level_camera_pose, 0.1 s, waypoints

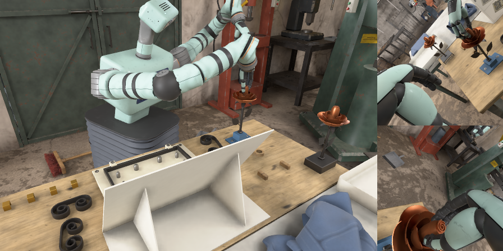R 220 344 962, 0 100 1, 47 -1 88, 19, tips 13 23 105, 18 54 106, 3 55 106. L 242 244 1226, 0 100 0, -51 0 86, 77, tips 13 6 104, 18 -84 105, 3 -84 105. Base. Camera 576, 0 47 88, 100 -1 0
R555586491500600501547499588019t500500500i500500500m500500500 L561561556500600500449500586077t500500500i500500500m500500500 B500500500

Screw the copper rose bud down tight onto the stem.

R555586490500600500544500590004t500500499i500499499m500495500 L560561556500600500448500585079t500501500i500499500 B500499500
